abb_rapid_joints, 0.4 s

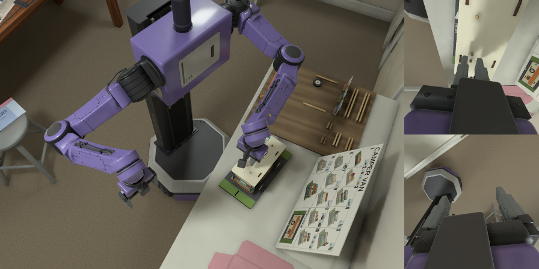R joints 135 109 67 124 -26 -152 82, 330 -460 231, 0 0 -100, 0 -100 0, 94. L joints 83 0 98 75 -59 -119 -149, 475 -98 150, 0 0 -100, 99 11 0, 17. Torso joints 741. Base. Camera 765 -580 1298, -37 33 -87, 70 71 -3
T_ROB_R: MoveAbsJ [134.8,108.6,67.4,124.3,-26.2,-151.7,81.8], vmax, fine, tool0;
T_ROB_R: g_MoveTo 94.0;
T_ROB_L: MoveAbsJ [83.2,-0.3,98.3,75.2,-58.6,-118.7,-149.2], vmax, fine, tool0;
T_ROB_L: g_MoveTo 16.9;
Set_torso [740.9];
Set_base [0.0,0.0,0.0];

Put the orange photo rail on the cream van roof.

T_ROB_L: MoveAbsJ [85.8,-0.3,98.5,75.1,-55.2,-120.1,-148.1], vmax, fine, tool0;
